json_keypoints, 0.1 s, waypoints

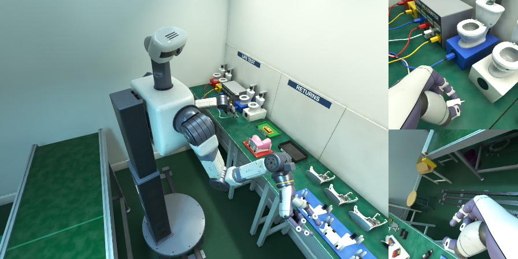R 212 -652 250, 27 -92 -28, -88 -12 -45, 12, tips 15 28 124, 15 66 125, 6 43 74, -10 41 66, -22 39 59. L 639 136 53, 44 -41 -80, -49 -86 17, 2, tips 14 -35 124, 16 -58 125, 7 -45 62, -10 -43 56, -22 -42 51. Base. Camera -254 -710 894, 42 66 -63, 84 -55 -2
{"right": {"points": [180.0, -541.7, 284.3, 226.4, -650.3, 257.7, 198.4, -654.1, 243.3], "thumb": [14.6, 28.0, 124.3], "index": [15.0, 66.3, 125.4], "middle": [6.4, 43.0, 73.6], "ring": [-10.2, 40.7, 65.7], "little": [-21.6, 39.3, 59.5]}, "left": {"points": [586.6, 185.3, 149.6, 633.7, 127.2, 55.1, 644.3, 145.7, 51.5], "thumb": [13.7, -35.1, 123.6], "index": [15.8, -58.0, 125.4], "middle": [6.9, -45.4, 62.0], "ring": [-9.7, -43.1, 55.8], "little": [-21.8, -41.5, 50.5]}, "base": [0.0, 0.0, 0.000]}

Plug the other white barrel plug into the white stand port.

{"right": {"points": [180.0, -541.4, 283.6, 226.4, -650.0, 257.0, 198.3, -653.8, 242.6], "thumb": [14.8, 28.0, 124.3], "index": [14.9, 65.9, 125.3], "middle": [6.3, 43.2, 73.9], "ring": [-10.2, 40.7, 65.1], "little": [-20.8, 38.8, 59.6]}, "left": {"points": [590.7, 198.8, 146.0, 624.3, 133.2, 50.8, 639.0, 146.6, 48.8], "thumb": [14.7, -47.6, 119.6], "index": [17.8, -46.6, 121.4], "middle": [6.9, -45.4, 63.0], "ring": [-10.2, -42.6, 56.0], "little": [-21.1, -40.7, 51.1]}, "base": [0.0, -0.1, -0.001]}
